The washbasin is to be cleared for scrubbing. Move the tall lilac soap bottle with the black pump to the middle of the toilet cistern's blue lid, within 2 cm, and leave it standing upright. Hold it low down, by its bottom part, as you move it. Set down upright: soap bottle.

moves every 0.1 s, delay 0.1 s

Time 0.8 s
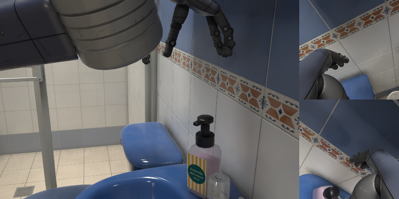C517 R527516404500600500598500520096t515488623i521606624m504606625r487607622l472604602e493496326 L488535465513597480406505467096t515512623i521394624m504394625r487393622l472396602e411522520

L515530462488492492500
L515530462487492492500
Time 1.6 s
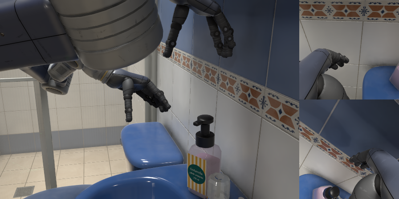C517 R527517404500600500598500520096t515488623i521606624m504606625r487607622l472604602e493496326 L503562431540578453418508443096t515512623i521394624m504394625r487393622l472396602e423555503

L514529464488492492500e497533465
L513528466489493493500
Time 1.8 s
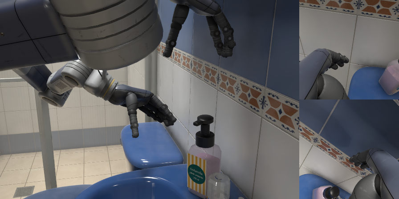C517 R527516404500600500598500520096t515488623i521606624m504606625r487607622l472604602e493496326 L507568423548571448422506437096t515512623i521394624m504394625r487393622l472396602e423563495

L511524472491494494500
L508517480493496496500
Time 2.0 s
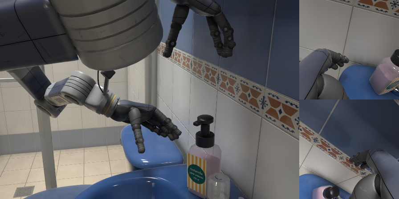C517 R527516404500600500598500520096t515488623i521606624m504606625r487607622l472604602e493496326 L510574415553564445426505433096t515512623i521394624m504394625r487393622l472396602e422569488

L504509490496498498500
L501503497
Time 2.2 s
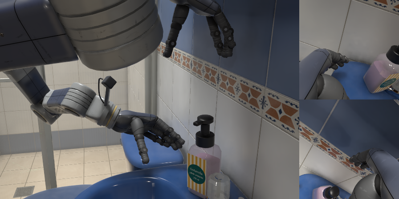C517 R527516404500600500598500520096t515488623i521606624m504606625r487607622l472604602e493496326 L512577411556561444427503431096t515512623i521394624m504394625r487393622l472396602e421573482

L499500500500499499500
hold
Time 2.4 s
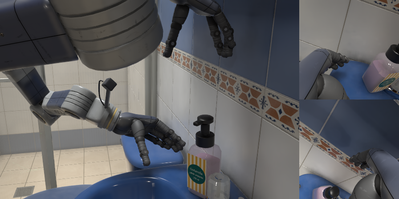C517 R527516404500600500598500520096t515488623i521606624m504606625r487607622l472604602e493496326 L512577411557560444428503431096t515512623i521394624m504394625r487393622l472396602e420574481

hold
hold
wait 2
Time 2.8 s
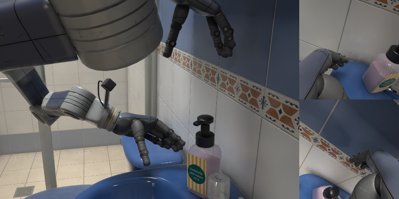C517 R527517404500600500598500520096t515488623i521606624m504606625r487607622l472604602e493496326 L512577411557560444428504431096t515512623i521394624m504394625r487393622l472396602e420574481

L499499501
hold
hold
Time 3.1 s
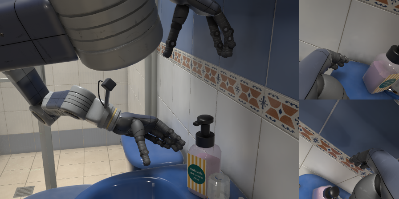C517 R527517404500600500598500520096t515488623i521606624m504606625r487607622l472604602e493496326 L512577411557560444428504431096t515512623i521394624m504394625r487393622l472396602e420574481

L500500499t500499500i500501500m500501500r500501500
L506502497t500496501i500505501m500505500r500505500l500503502
L512506494i500506501e513497497
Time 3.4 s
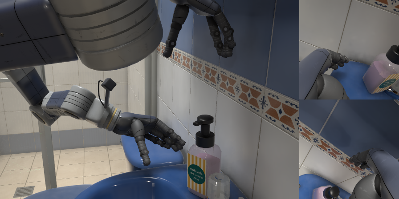C517 R527516404500600500598500520096t515488623i521606624m504606625r487607622l472604602e493496326 L512577411557560444428504431096t515512623i521395624m504394625r487393622l472396602e420574481

L520510491t500494501i500505501m500505500r500505500l500503502e519495495
L526512488t500494501m500501500r500504500l500503502e523495491
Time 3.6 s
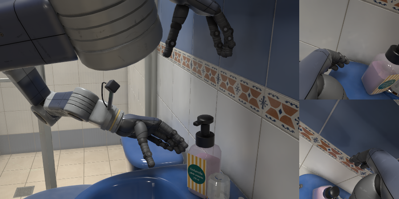C517 R527516404500600500598500520096t515488623i521606624m504606625r487607622l472604602e493496326 L515579410557560444428504431096t515509624i521399625m504398625r488397622l472398603e423573480

L526510485t500484502i500507501m500503500e525494489
L523507483t500495501i500502500m500502500e525494488
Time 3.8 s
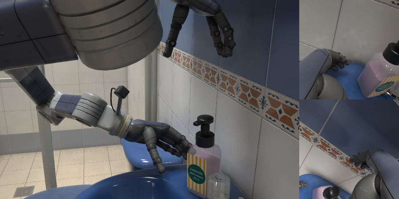C517 R527516404500600500598500520096t515488623i521606624m504606625r487607622l472604602e493496326 L521581407557560444428504431090t515505624i521401626m504399625r488400622l472399604e428572478

L520504483t500503500i500499500e524493487
L517502483t500508499e522493488
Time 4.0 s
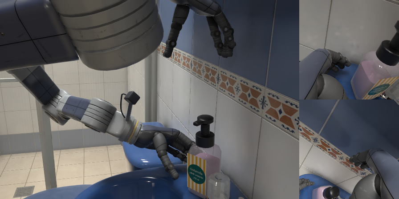C517 R527517404500600500598500520096t515488623i521606624m504606625r487607622l472604602e493496326 L526583404557560444428504431079t515497626i521405626m504401625r488401622l472401605e433571476

L513500485
L510500488
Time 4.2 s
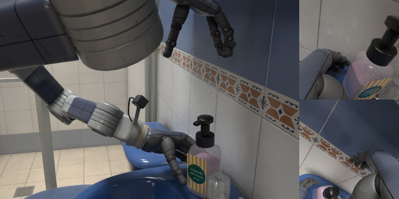C517 R527517404500600500598500520096t515488623i521606624m504606625r487607622l472604602e493496326 L530584400557560444428504431087t515503625i521402626m504401625r488401622l472401605e438569473

L506500493
hold
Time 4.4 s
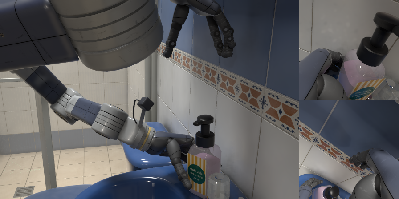C517 R527517404500600500598500520096t515488623i521606624m504606625r487607622l472604602e493496326 L533584397557560444428504431089t515505625i521401626m504401625r488401622l472401605e441568471

hold
hold
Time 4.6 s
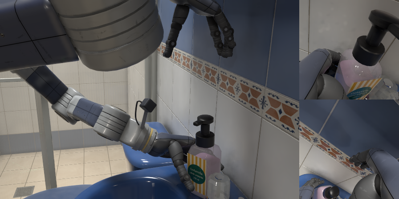C517 R527516404500600500598500520096t515488623i521606624m504606625r487607622l472604602e493496326 L534584396557560444428504431089t515505625i521401626m504401625r488401622l472401605e442568470

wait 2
Lt500496500i500504500m500505500r500505500l500502501
hold
Lm500505500r500505500
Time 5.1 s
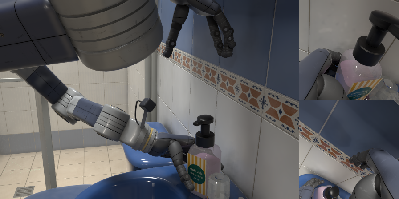C517 R527516404500600500598500520096t515488623i521606624m504606625r487607622l472604602e493496326 L534584396557560444428504431087t515504625i521402626m504402625r488402622l472401605e442568470

Lt500497499i500503499m500505500r500505500l501503501
Lt500497500i500503500m500505500r500505500
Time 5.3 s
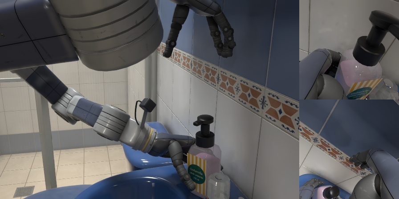C517 R527517404500600500598500520096t515488623i521606624m504606625r487607622l472604602e493496326 L534584396557560444428504431080t515501625i521405626m504406625r488406622l472403606e442568470

Lt500496500i500504500m500505500r500505500
Lt500495500i500505500m500505500r500505500l500505502
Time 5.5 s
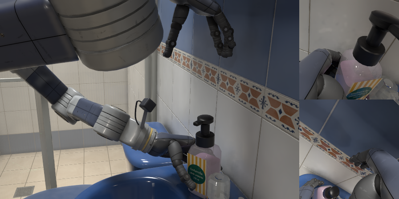C517 R527517404500600500598500520096t515488623i521606624m504606625r487607622l472604602e493496326 L534584396557560444428504431075t515499624i521408625m504410625r488410622l473405607e442568470

Lm500505500r500505500l500512502
Lt500496500i500504500m500505500r500505500l500511502
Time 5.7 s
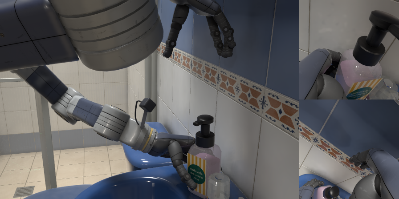C517 R527517404500600500598500520096t515488623i521606624m504606625r487607622l472604602e493496326 L534584396557560444428504431069t515496625i521411625m504413625r488413622l473407608e442568470

Lt500496500i500505500m500505500r500505500
Lt500495500i500505500m500505500r500505500l500505500
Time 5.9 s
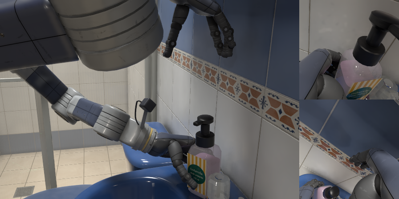C517 R527517404500600500598500520096t515488623i521606624m504606625r487607622l472604602e493496326 L534584396557560444428504431065t515494624i521413625m504416625r488416622l473417609e442568470

Li500505500m500505500r500505500l500505500
Lt500496500i500505500m499500500r500505500l500505500
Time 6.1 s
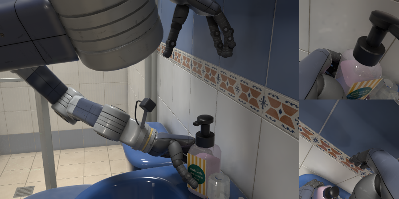C517 R527517404500600500598500520096t515488623i521606624m504606625r487607622l472604602e493496326 L534584396557560444428504431059t515491624i521416625m504418625r488419622l473419609e442568470

Lt500495500i500505500m500499500r500505500l500505500
Lt499500500i500505500r499500500l500505500
Lt500495500i500502500m500502500r500501500l500499500
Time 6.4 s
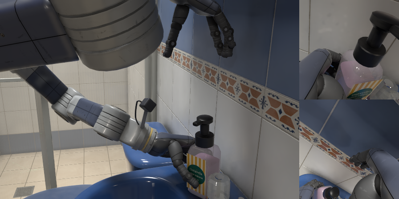C517 R527517404500600500598500520096t515488623i521606624m504606625r487607622l472604602e493496326 L534584396557560444428504431055t515489624i521420625m504418625r488421622l473423609e442568470

Lt501483498i500508499m500505499r500502500l500498500
Lt502471495i500514498m500509499r501504499
Lt502468493i500516497m500508498r500505499
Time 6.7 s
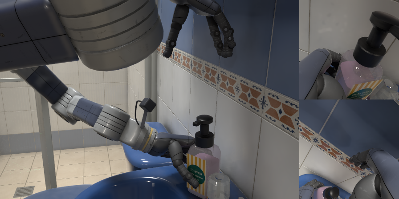C517 R527517404500600500598500520096t515488623i521606624m504606625r487607622l472604602e493496326 L534584396557560444428504431053t515488624i521420625m504420625r487421622l472423609e442568470

Lt502467493i500519497m500510498l500502500
Lm500511498
Ll500502500
Lt502467492i499518497m500510498
L498495501
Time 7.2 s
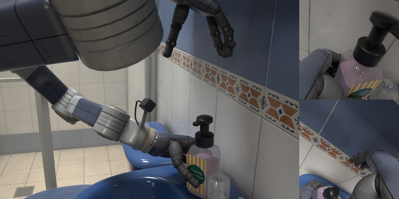C517 R527516404500600500598500520096t515488623i521606624m504606625r487607622l472604602e493496326 L534584396557560444428504431051t515487625i521421625m504421625r487421621l472425609e442568470

L497487502
L497480503
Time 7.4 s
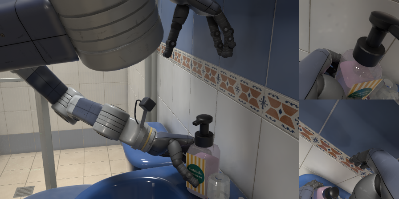C517 R527517404500600500598500520096t515488623i521606624m504606625r487607622l472604602e493496326 L533583396557560444428504431051t515487624i521421625m503421625r487421621l472425609e442568470

L497478503e507492504
L497483502
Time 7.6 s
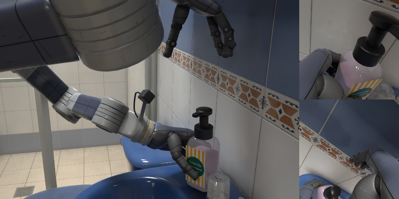C517 R527517404500600500598500520096t515488623i521606624m504606625r487607622l472604602e493496326 L533579397557560444428504431051t515487624i520421625m503421625r487421621l472425609e442568471

hold
L498497500
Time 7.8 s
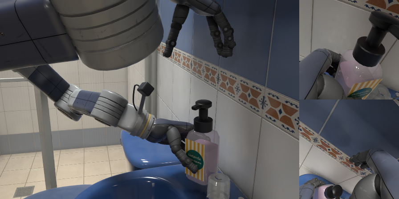C517 R527516404500600500598500520096t515488623i521606624m504606625r487607622l472604602e493496326 L532576397557560444428504431051t515487624i520421625m503421625r487421621l472425609e443566472

L499498500
hold
L498499504
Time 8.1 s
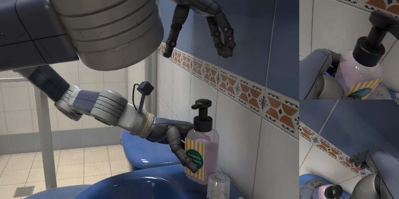C517 R527517404500600500598500520096t515488623i521606624m504606625r487607622l472604602e493496326 L532576397557560444428504431051t515487624i520421625m503421625r487421621l472425609e444566472

L495499512
L492498523500499500500
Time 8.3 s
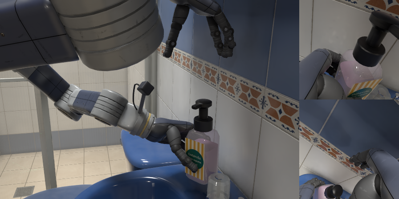C517 R527517404500600500598500520096t515488623i521606624m504606625r487607622l472604602e493496326 L532576398557560444428504431051t515487624i520421625m503421625r487421621l472425609e443566472

L490498535500498500500e478505520
L487499543500498501500e471505524
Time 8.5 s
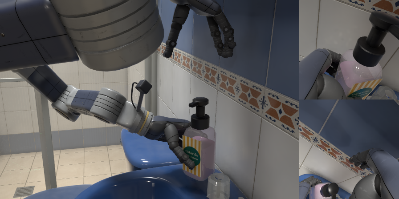C517 R527517403500600500598500520096t515488623i521606624m504606625r487607622l472604602e493496326 L531576403558560444429504430051t515487624i520421625m503421625r487421621l472425609e439568475

L486499547500498501500e466505524
L486499548500498500500e464504522
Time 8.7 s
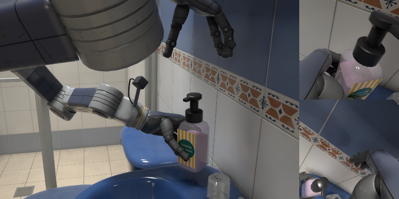C517 R527517404500600500598500520096t515488623i521606624m504606625r487607622l472604602e493496326 L529576412558560445430504429051t515487624i520421625m503421625r487421621l472425609e433569480

L486499549500498500500e464501522
L486500549500497501500e464498521
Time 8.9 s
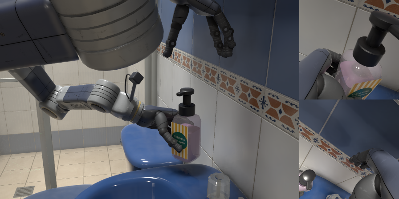C517 R527517404500600500598500520096t515488623i521606624m504606625r487607622l472604602e493496326 L526575423559560446431504428051t515487624i520421625m503421625r487421621l472425609e425570485

L486501549500497501500e465495520
L486502549500498501500e465492520
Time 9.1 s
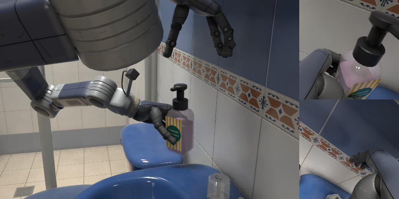C517 R527516404500600500598500520096t515488623i521606624m504606625r487607622l472604602e493496326 L523576434560560447432503426051t515487624i520421625m503421625r487421621l472425609e416570489

L486503549500498500500e466489520
L487505549500497500500e468486519
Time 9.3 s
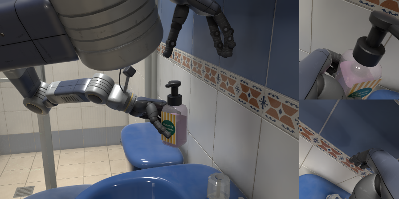C517 R527517404500600500598500520096t515488623i521606624m504606625r487607622l472604602e493496326 L520576445560561448433503425051t515487624i520421625m503421625r487421621l472425609e408568494

L487507548500497501500e470483517
L488508548500498501500e472481516
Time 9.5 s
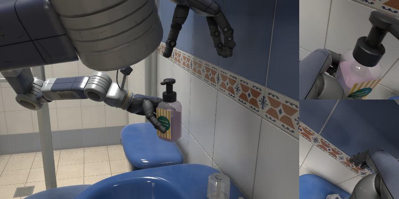C517 R527517404500600500598500520096t515488623i521606624m504606625r487607622l472604602e493496326 L518578456562560450435503424051t515487624i520421625m503421625r487421621l472425609e401565498

L488510548500498501500t501468492m501510498r501505500e474481515
L488512548500498501500e477480515
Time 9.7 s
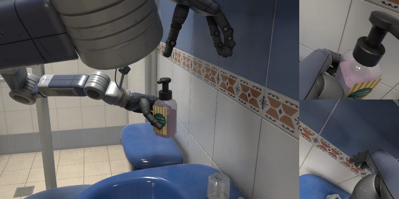C517 R527516404500600500598500520096t515488623i521606624m504606625r487607622l472604602e493496326 L515580466562561450436502423051t515487624i520421625m503421625r487421621l472425609e394561501

L488513547500497500500e481479514
L489513547500497500500
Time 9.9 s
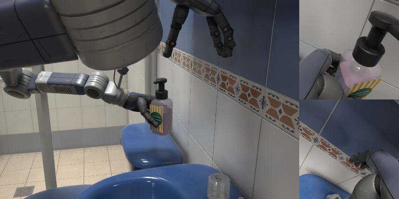C517 R527517404500600500598500520096t515488623i521606624m504606625r487607622l472604602e493496326 L513583477562561451437502422051t515487624i520421625m504420625r487421622l472425609e389557504

L489514546500498501500
L489514546500498501500
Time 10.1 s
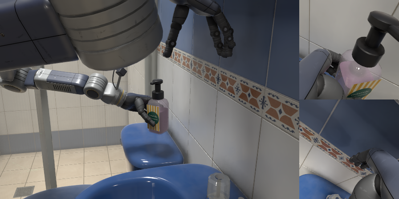C517 R527517404500600500598500520096t515488623i521606624m504606625r487607622l472604602e493496326 L511586488564561453439502421051t515487624i521421625m504420625r487421622l472425609e385552507

L489514546501497500500
L489515545501497500500
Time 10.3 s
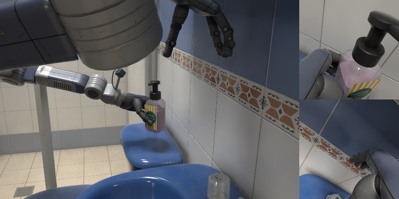C517 R527516404500600500598500520096t515488623i521606624m504606625r487607622l472604602e493496326 L508590498564561453440501420051t515487624i521421625m504420625r487421622l472425609e383547510

L489516543
L491517535500498501500
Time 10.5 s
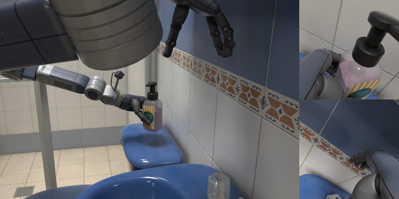C517 R527516404500600500598500520096t515488623i521606624m504606625r487607622l472604602e493496326 L506593509565561455442502418051t515487624i521421625m504420625r487421622l472425609e382543512

L494519524
L496521512
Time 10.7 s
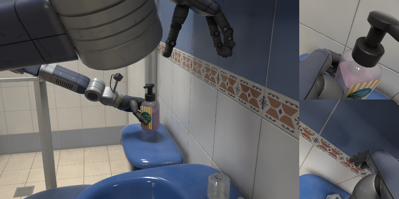C517 R527516404500600500598500520096t515488623i521606624m504606625r487607622l472604602e493496326 L504597517565562456443501418051t515487624i521421625m504420625r487421622l472425609e383538514

L498521504
L499517499
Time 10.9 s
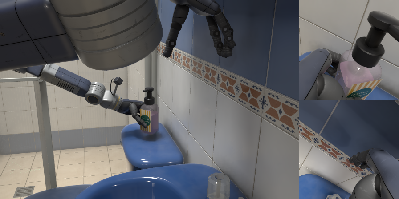C517 R527517404500600500598500520096t515488623i521606624m504606625r487607622l472604602e493496326 L504602521565562456443501418051t515487624i521421625m504420625r487421622l472425609e385538515

L499512499
L499507499
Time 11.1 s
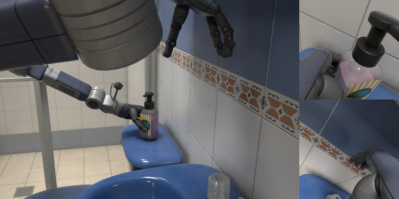C517 R527517404500600500598500520096t515488623i521606624m504606625r487607622l472604602e493496326 L504607521565562456443501418051t515487624i521421625m504420625r487421622l472425609e386541514

hold
hold
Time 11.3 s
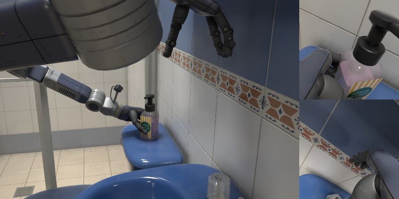C517 R527516404500600500598500520096t515488623i521606624m504606625r487607622l472604602e493496326 L504608521565562456443501418051t516486624i521421626m504420625r487421622l472425609e386542513

hold
L499500499t499476496i500515498m500508499
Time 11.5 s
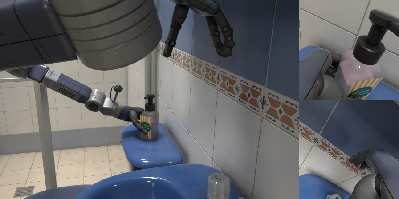C517 R527516404500600500598500520096t515488623i521606624m504606625r487607622l472604602e493496326 L504608521565562456443501418051t516486624i521420626m504420625r487421622l472425609e386542513

L499499499t499492499i500505499m500503499r500501500
Lt500501500i500499500m500499500r500499500l500499500
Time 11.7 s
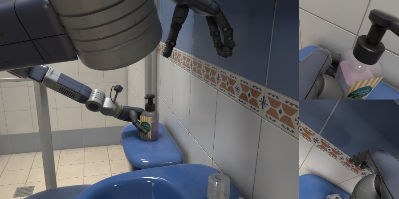C517 R527517404500600500598500520096t515488623i521606624m504606625r487607622l472604602e493496326 L504608521565562456443501418051t517486624i521420626m504420625r487421622l472425609e386542513

L499499499500500499500t500502500i500498500m500498500r500497500l500497500
Lt500503500i500497500m500497500r500496500l500496500
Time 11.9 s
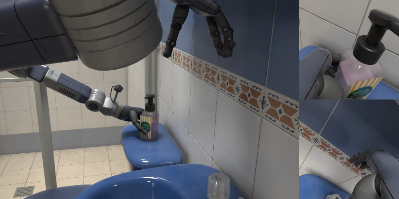C517 R527517404500600500598500520096t515488623i521606624m504606625r487607622l472604602e493496326 L504608521565562456443501418054t517488624i521419625m504419625r487420622l472424609e386542513

L499498499t499504500i500496500m500496500r500495500l500495500
L494497503t499511500i500488500m500489500r500489500l500485499
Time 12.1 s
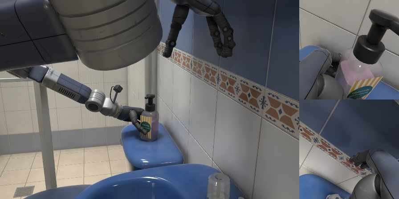C517 R527517404500600500598500520096t515488623i521606624m504606625r487607622l472604602e493496326 L503608521565561456443501418057t517490624i521417626m504418625r487418622l472422609e386542513

L487495508t499516500i500483500m500483500r500484500l500481496
L479493512t499513500i500488500m500487500
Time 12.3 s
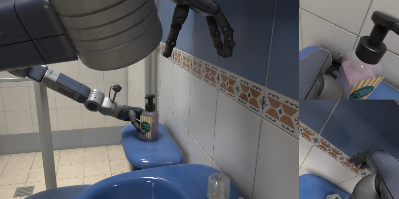C517 R527517404500600500598500520096t515488623i521606624m504606625r487607622l472604602e493496326 L502608522565562456444501417069t516495625i521410626m504411626r487412622l472412609e386542513

L474490515l500493497
L471486518t500501500
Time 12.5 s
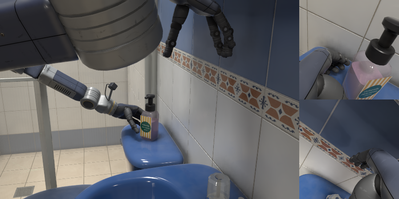C517 R527517404500600500598500520096t515488623i521606624m504606625r487607622l472604602e493496326 L497606525566561456444501417088t515505624i521401626m504402626r487402622l473405607e383538514

L471482519
L472479517t500499500e488469504
